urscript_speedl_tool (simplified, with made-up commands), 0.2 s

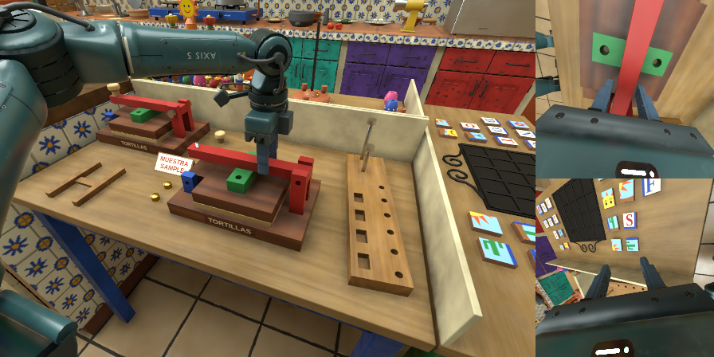R 424 196 205, 26 85 45, -22 51 -83, 52. L 0 296 438, 0 100 0, 35 1 94, 40. Base. Head 20 38. Camera 425, 0 61 79, 100 0 0

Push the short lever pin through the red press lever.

right: speedl(in_tool([0.000, 0.000, 0.000, 0.00, 0.00, 0.00]), a=5)
right: rq_move(134)
left: speedl(in_tool([-0.035, 0.027, -0.129, -0.18, 0.02, 0.24]), a=5)
left: rq_move(162)
set_base([0.000, 0.000, 0.00])
set_head([0.00, 0.00])
